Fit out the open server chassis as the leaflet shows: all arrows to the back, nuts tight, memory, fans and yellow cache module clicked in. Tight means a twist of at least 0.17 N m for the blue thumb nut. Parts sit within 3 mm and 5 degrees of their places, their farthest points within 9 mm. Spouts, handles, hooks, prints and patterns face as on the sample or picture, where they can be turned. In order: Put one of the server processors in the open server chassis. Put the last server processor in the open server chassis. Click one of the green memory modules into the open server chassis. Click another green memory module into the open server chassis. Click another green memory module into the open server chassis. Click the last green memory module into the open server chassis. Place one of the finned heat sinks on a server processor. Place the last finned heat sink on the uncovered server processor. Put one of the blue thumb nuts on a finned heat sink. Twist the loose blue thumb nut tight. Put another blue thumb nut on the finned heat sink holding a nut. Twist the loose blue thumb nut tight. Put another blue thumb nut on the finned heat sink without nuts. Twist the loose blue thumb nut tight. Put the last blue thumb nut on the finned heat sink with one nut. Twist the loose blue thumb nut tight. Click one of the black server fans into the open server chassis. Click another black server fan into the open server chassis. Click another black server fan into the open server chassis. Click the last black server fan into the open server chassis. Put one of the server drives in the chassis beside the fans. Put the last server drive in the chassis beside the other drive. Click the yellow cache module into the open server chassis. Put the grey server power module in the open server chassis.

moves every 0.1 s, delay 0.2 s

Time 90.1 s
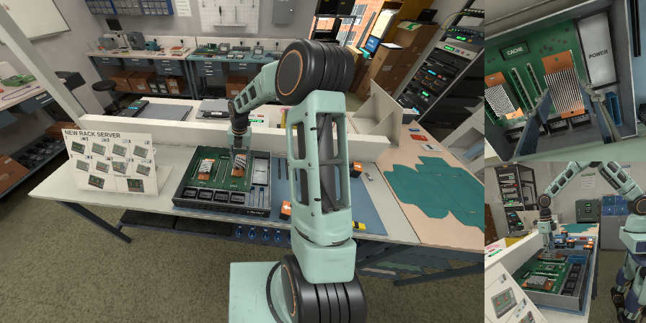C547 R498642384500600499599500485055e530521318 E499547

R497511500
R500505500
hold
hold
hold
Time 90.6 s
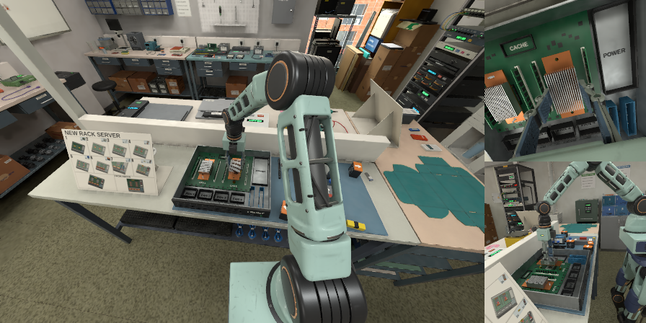C547 R494649384499600500599501487055e526526322 E499547

R501503500
R501508500
R501512499
R500512499
R500510500
R500508500
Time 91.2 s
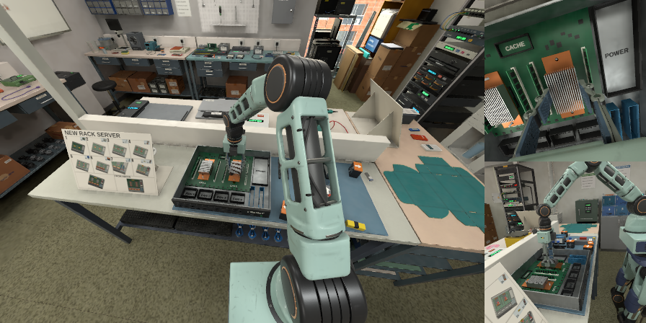C547 R494653384499600500599501486055e526527324 E499547

R500505500
hold
hold
R500502500500500500510
R500502500500500500509
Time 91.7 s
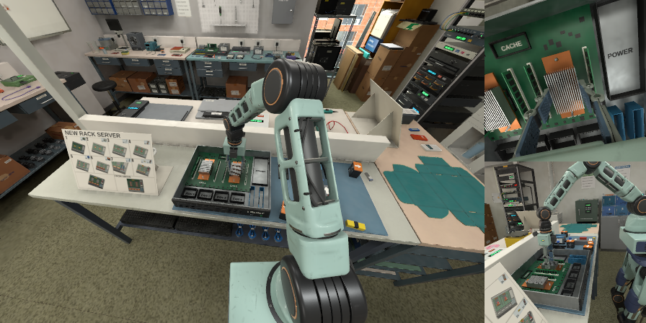C547 R494656384499600500599501486055e525529325 E499547

hold
hold
R500496500
R500490500
R502482499
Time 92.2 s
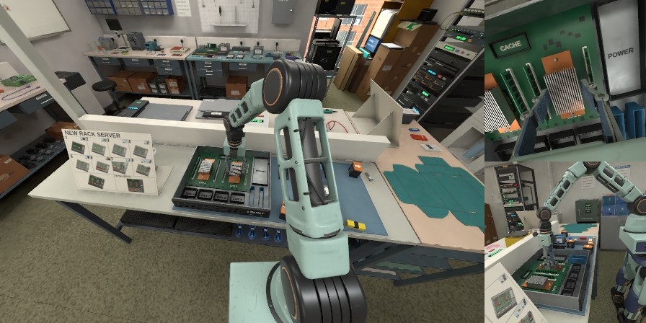C547 R494656384499600500599501486064e525529326 E499547

R505475499500499500500
R514474498500498500474
R527478496499497500500
R539483494499495500500e525486487
R548487493500494500500e529487486
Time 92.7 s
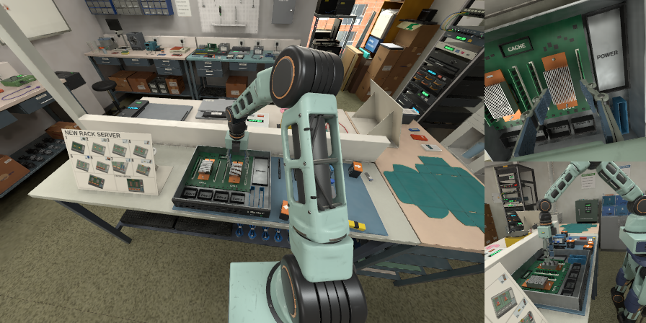C547 R498645384499600500599501488060e528524321 E499547

R553492493500493500500
R554496492500493500500
R554499492499493499500
R554499492499493499500
R554500492500493500500
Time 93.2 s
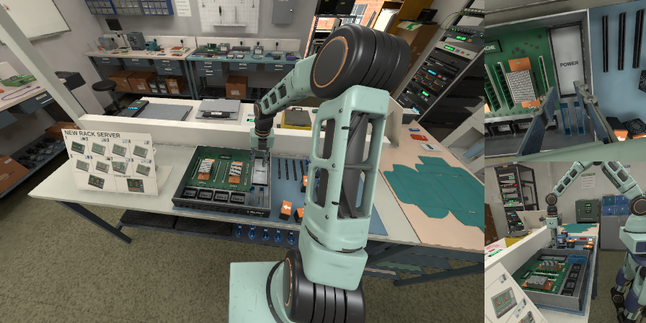C547 R525640379499600500600501501038e542517313 E499547

R554500492500493500500
R553499493500493499500
R553500493499493499500
R554500492499493499500
R555500492500493500500e526503491
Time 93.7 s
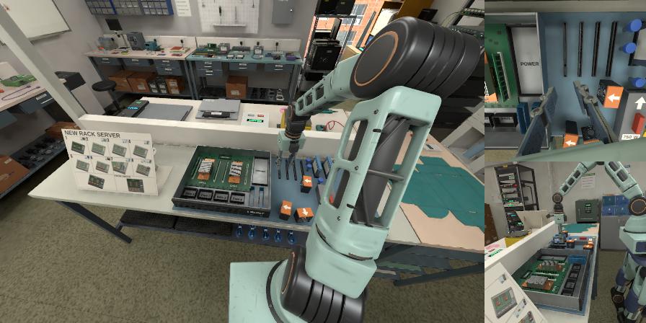C547 R554640375499600500599501514038e555515307 E499547

R554500492500493500500e527504491
R555500492500493499500e525506492
R554501493500493499500
R553502493500493499500
R551505492500494500500
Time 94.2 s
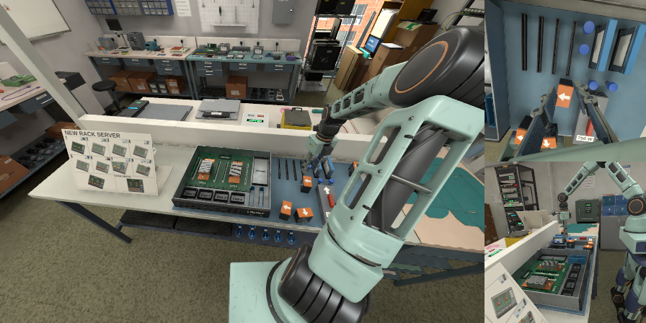C547 R584640371499600500596501527038e569517302 E499547

R550508493500494500500
R542511494500495499500
R531514495
R519514497500499499500
R510513499
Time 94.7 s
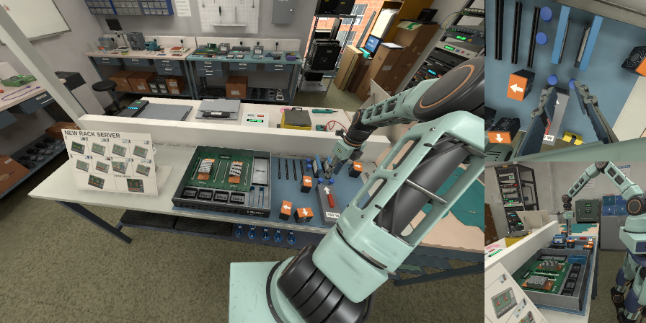C547 R609644367499600500593501538038e581524300 E499547

R503508500
R500503500
hold
hold
hold
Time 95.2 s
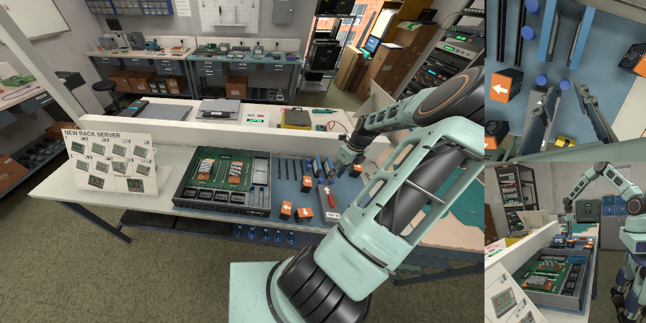C547 R613649366500600500593500538038e585527301 E499547

R500504500
R500509500
R500514501
R499516501
R500514500
R500509500
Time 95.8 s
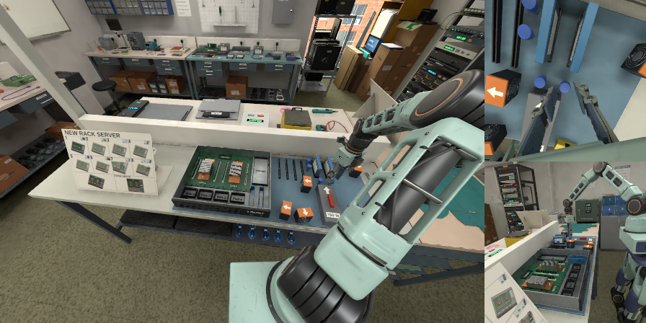C547 R613653366500600500593500538038e585529303 E499547

R500504500
R500502500
hold
R500500500500500500474
hold
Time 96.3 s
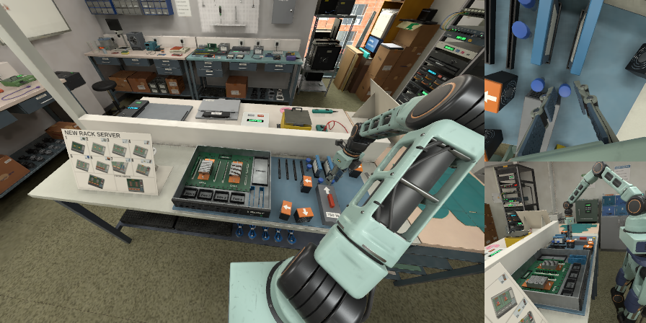C547 R613657366500600500593500538038e586531304 E499547

hold
hold
hold
hold
hold
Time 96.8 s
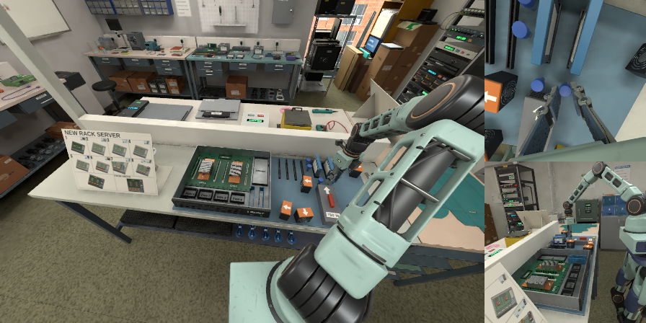C547 R613656366500600500593500538023e586531304 E499547

hold
R499497500
R499490500
R497480501500499500500
R493470501500497500500
